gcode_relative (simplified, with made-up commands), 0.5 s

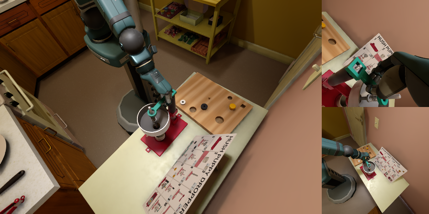R 167 549 278, 15 0 -99, 1 100 0, 13, tips 15 31 124, 23 59 125, 7 60 125. Base. Camera 379 820 788, -31 -43 -85, -68 73 -11

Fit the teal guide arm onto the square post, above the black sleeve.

G91 G1 X-0.3 Y-0.5 Z-1.4 A0.0 B0.0 C0.0 S0.0
M100 (thumb) 1.5 -1.6 0.6
